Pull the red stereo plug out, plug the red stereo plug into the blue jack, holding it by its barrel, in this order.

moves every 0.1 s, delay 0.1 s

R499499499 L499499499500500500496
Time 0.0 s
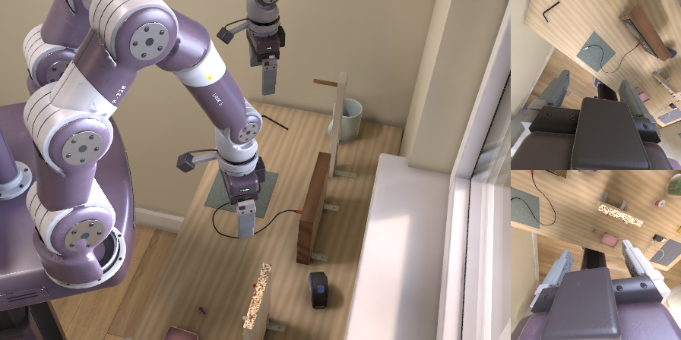C547 R497734439499600499527500404094e467617420 L509733536499600500526500404094e463628515

L500504496502503496500
L501513490504507491492
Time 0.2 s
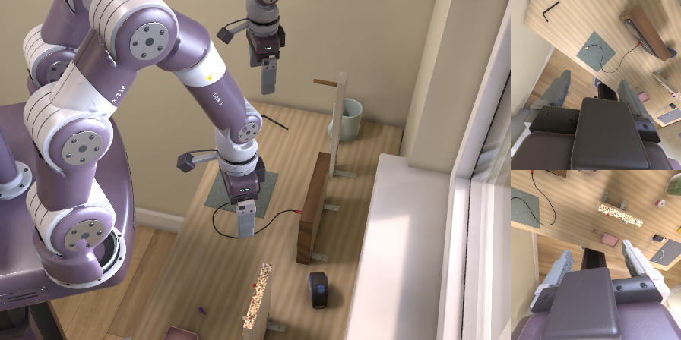C547 R497734439499600499526500404094e467617420 L509734536501600501525500403090e462628515

L501522483505510488500
L502528477506510487493
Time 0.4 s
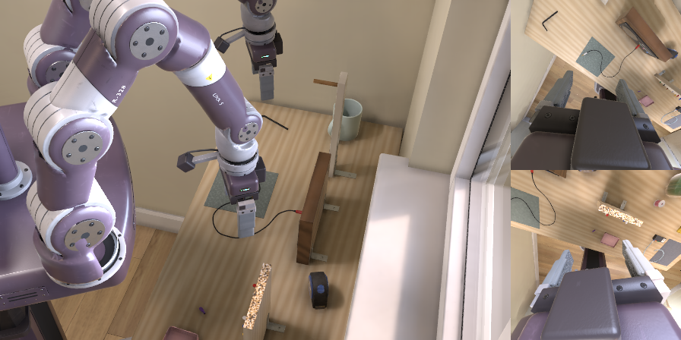C547 R497734439499600499526500404094e467617420 L509739532510599504518502402082e462628513

L502533474506510486500
L502535473505510486493
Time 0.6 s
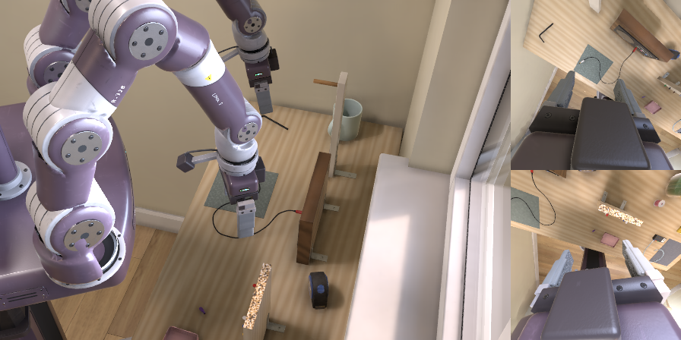C547 R497734439499600499526500404094e467617420 L510746527520598508511505401075e465630511

L503535474505510486500
L504534473505509485492
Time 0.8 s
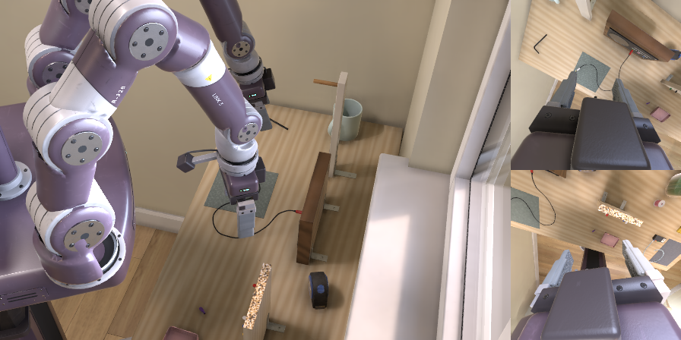C547 R497734439499600499526500404094e467617420 L511754522531595509504509400068e468635509

L504534471504509485500
L505534473504509485493
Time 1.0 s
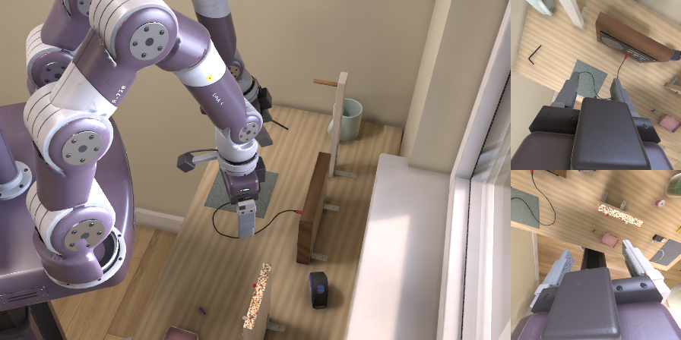C547 R497734439499600499526500404094e467617420 L512762516541591510498512401060e473642506

L506535473503510484500
L507535474502510484494
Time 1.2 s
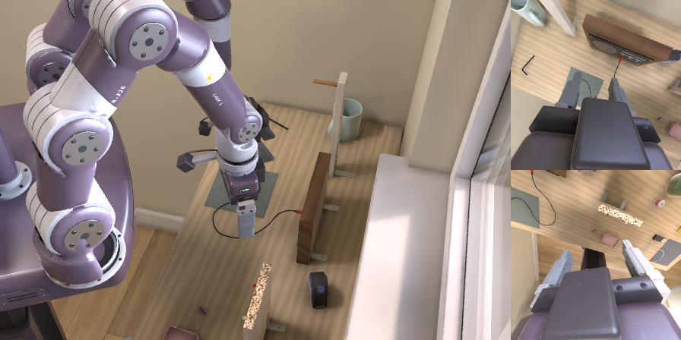C547 R497734439499600499526500404094e467617420 L514770510552585509493515401053e478651504

L508534475497510487500
L508532477491510493497
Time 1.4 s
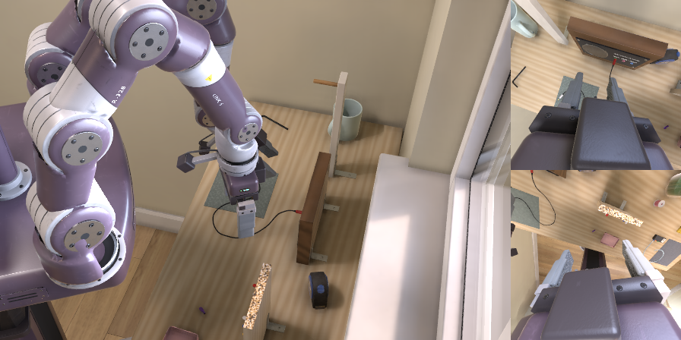C547 R497734439499600499526500404094e467617420 L516777505560580504487515402047e482662502

L508526482488510497500
L507518488488510498500
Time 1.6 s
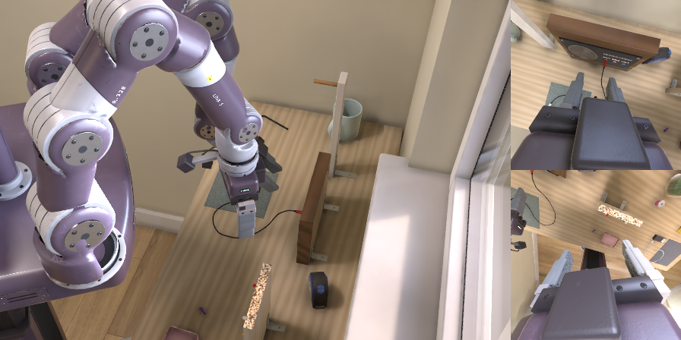C547 R497734439499600499526500404094e467617420 L518784501562578493480507402044e483669505

L505510493492507499500
hold
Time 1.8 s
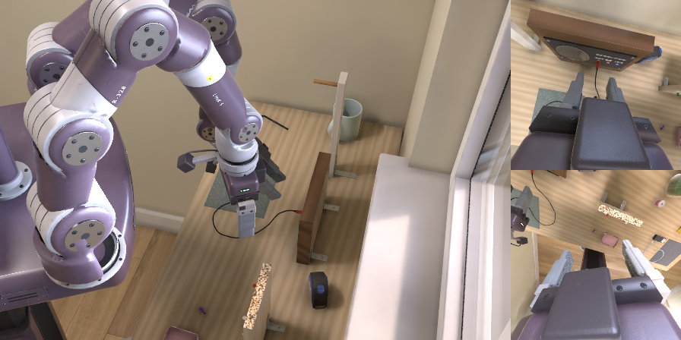C547 R497734439499600499526500404094e467617420 L519786499562577485475501403044e484672508

L499500499
hold
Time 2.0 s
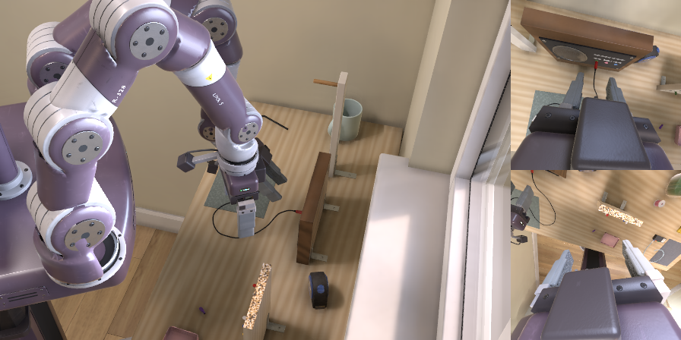C547 R497734439499600499526500404094e467617420 L519786499562577484475500403044e484672508

hold
hold
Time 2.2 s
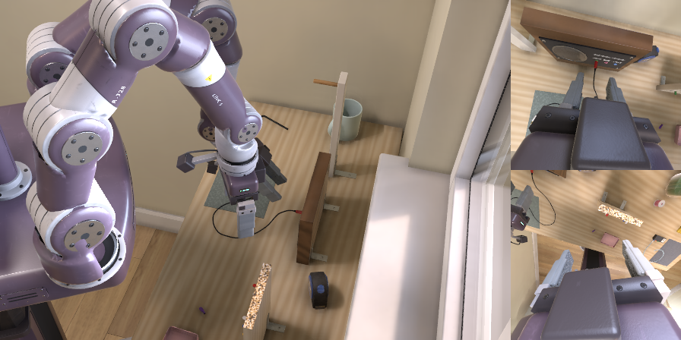C547 R497734439499600499526500404094e467617420 L519786499562577484475500403044e484673508

hold
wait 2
L507514497500500499490
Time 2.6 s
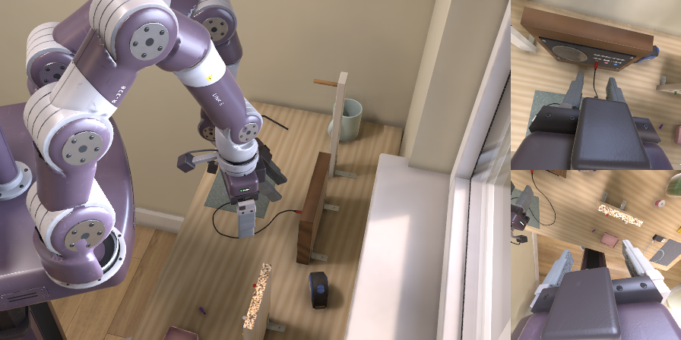C547 R497734439499600499526500404094e467617420 L519786499562577484475500403044e484673508

L516530495500500499480
L521535494500500500500
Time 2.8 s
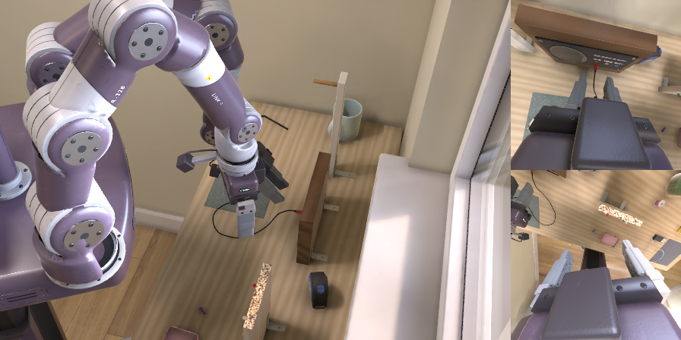C547 R497734439499600499526500404094e467617420 L523793498562576484475500403024e485680507

L521532493
L515522495
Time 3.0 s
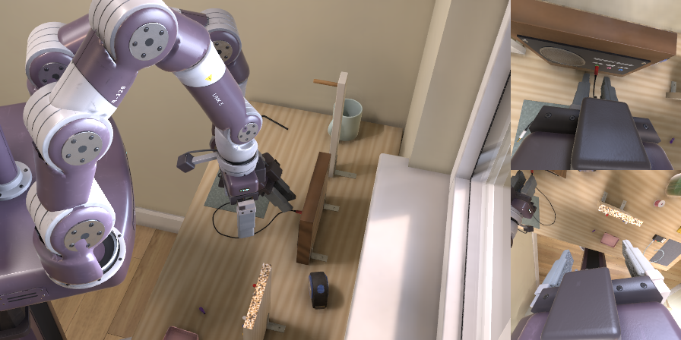C547 R497734439499600499526500404094e467617420 L528801497562577484474500403024e486687505

L508512497500500500494
L504505498
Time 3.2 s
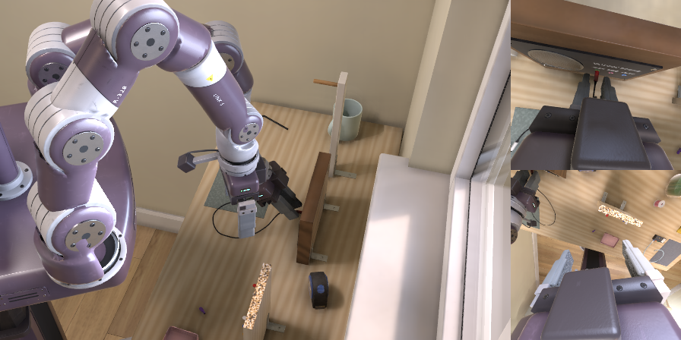C547 R497734439499600499526500404094e467617420 L530804496562577484474500403018e487690504

L501502499
hold
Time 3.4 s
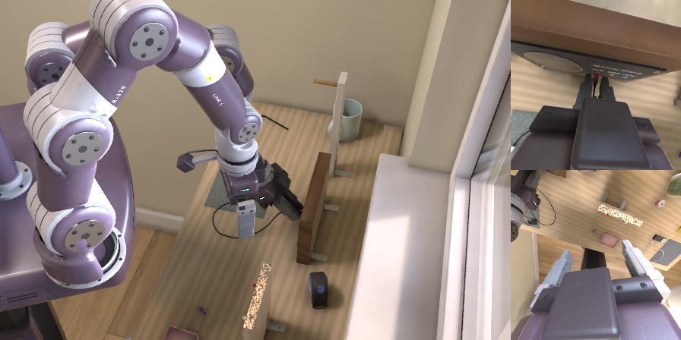C547 R497734439499600499526500404094e467617420 L531804496562577484474500403018e487691504

hold
L499499500500500500482
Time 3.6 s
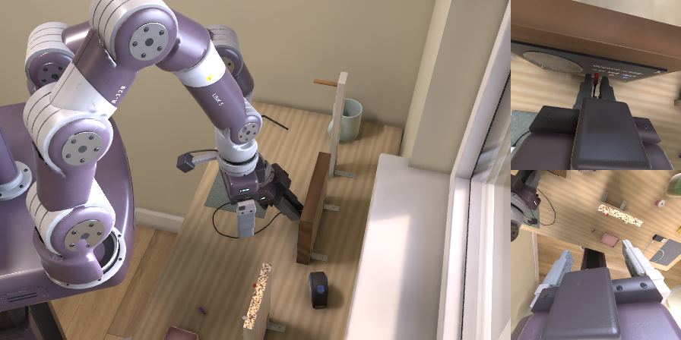C547 R497734439499600499526500404094e467617420 L531804496562577484474500403018e487691504

hold
hold
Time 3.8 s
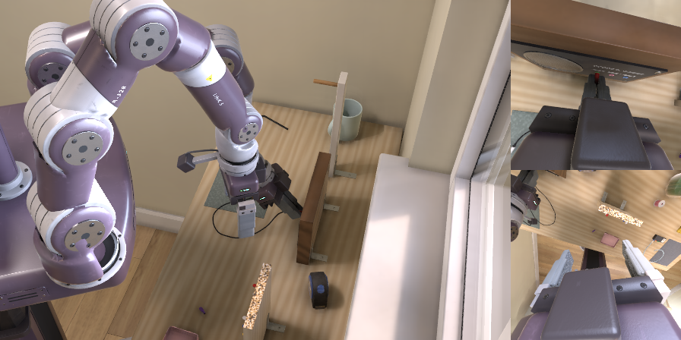C547 R497734439499600499526500404094e467617420 L531804496562577484475500403006e487691504

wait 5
L499499499
hold
hold
L496498500
L493498501
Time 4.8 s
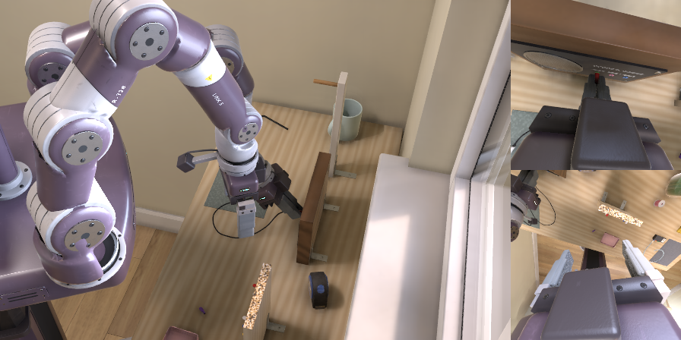C547 R497734439499600499526500404094e467617420 L531804496562577484475500403006e487691504

L489498502
L485498502
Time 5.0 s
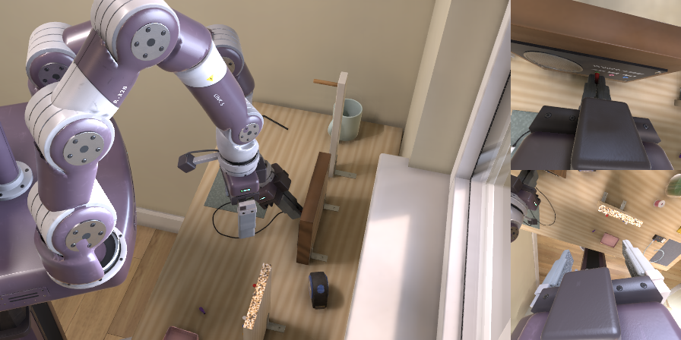C547 R498734439499600499526500404094e467617420 L530804496562577484474500403006e487691505

L484498503
L487498501
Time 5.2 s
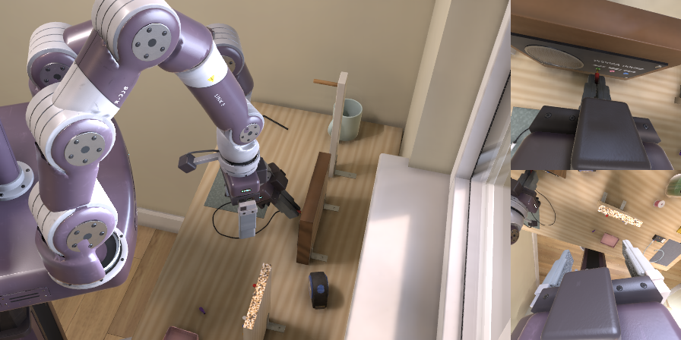C547 R497734439499600499526500404094e467616420 L527804497562577484475500403006e486690506

L490500494
L492501486
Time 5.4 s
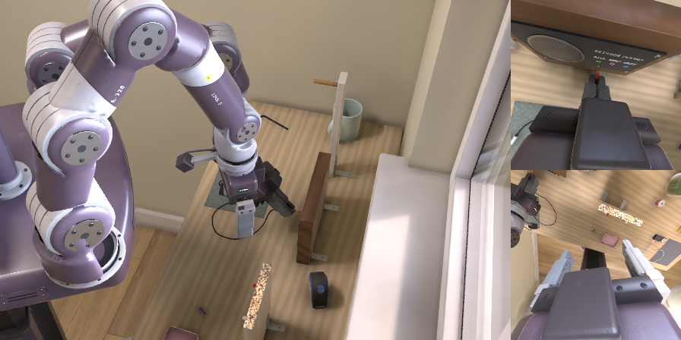C547 R497734439499600499526500404094e467617420 L524804497562577484475500403006e486690505

L493500478
L494499474
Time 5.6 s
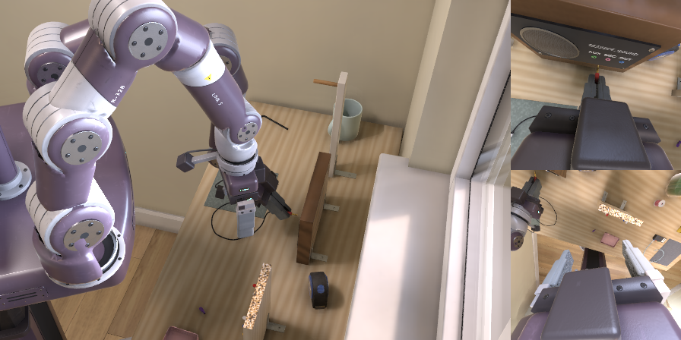C547 R497734439499600499526500404094e467617420 L523804493562577484475500403006e486691501

L496499477
L499498484
